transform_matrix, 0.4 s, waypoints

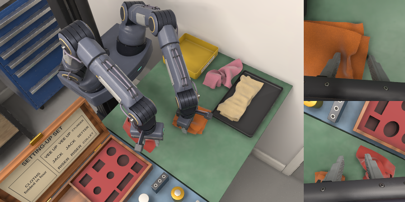R 538 -272 162, 0 0 -100, -87 -50 0, 42. L 567 -68 21, -1 6 -100, 18 -98 -6, 56. Camera 889 -548 1091, -41 38 -83, 78 62 -10
right matrix: 0.501 -0.865 0.000 0.538 -0.865 -0.501 0.001 -0.272 0.000 -0.001 -1.000 0.162; gripper: 0.042
left matrix: 0.984 0.176 -0.013 0.567 0.176 -0.982 0.062 -0.068 -0.001 -0.063 -0.998 0.021; gripper: 0.056

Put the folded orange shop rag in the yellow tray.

right matrix: 0.501 -0.865 0.000 0.538 -0.865 -0.501 0.000 -0.272 0.000 0.000 -1.000 0.162
left matrix: 0.984 0.176 -0.012 0.567 0.177 -0.982 0.061 -0.068 -0.001 -0.062 -0.998 0.014
